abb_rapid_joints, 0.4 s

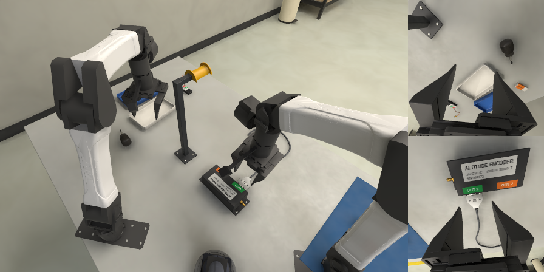R joints 45 9 105 64 90 79, 251 -51 80, 4 3 -100, 56 83 4, 60. L joints 1 25 72 83 91 1, 399 297 128, 0 1 -100, -1 100 1, 75. Camera -84 13 641, 63 11 -77, 17 -99 0
T_ROB_R: MoveAbsJ [44.8,8.6,104.6,64.2,90.4,78.6], vmax, fine, tool0;
T_ROB_R: g_MoveTo 60.0;
T_ROB_L: MoveAbsJ [0.8,25.3,71.8,83.0,90.8,1.1], vmax, fine, tool0;
T_ROB_L: g_MoveTo 75.0;

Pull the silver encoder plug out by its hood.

T_ROB_R: MoveAbsJ [44.0,10.2,107.3,61.3,90.4,80.0], vmax, fine, tool0;
